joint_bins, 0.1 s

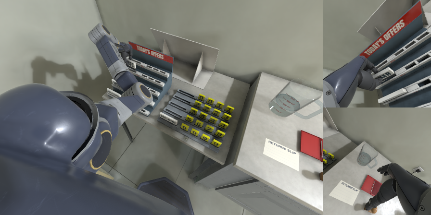R joints 60 69 -48 99 56 -97 17, 516 -338 1119, 0 0 -100, 100 0 0, 96, tips 15 -12 123, 21 106 124, 4 106 125, -13 107 122, -28 104 102. L joints 21 57 44 65 -7 -85 -57, 550 548 975, 3 7 -100, -100 -6 -3, 0, tips 15 -36 124, 17 -56 126, 6 -45 63, -10 -42 56, -22 -42 51. Torso joints 621. Base. Head 32 56. Camera 95 39 1471, 48 30 -83, 53 -85 0

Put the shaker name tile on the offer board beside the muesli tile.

128 128 128 128 128 128 128 255 128 128 128 128 128 128 128 128 128 128 128 128 128 128 128 130 128 128 124 128 131 127 0 128 128 128 128 128 128 128 128 128 128 128 128 128 128 128 128 128 128 128 128 128
